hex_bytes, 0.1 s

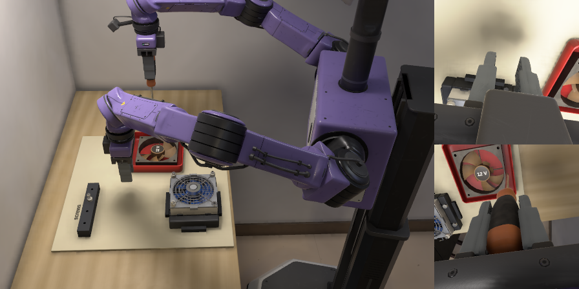R -173 684 1141, 1 100 -1, -5 1 100, 30. L -217 840 891, 1 100 0, -5 0 100, 26. Camera 948, 1 64 77, 100 -2 0

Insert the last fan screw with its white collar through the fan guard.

800800800800800800C8E8F47CD80E800800800B91
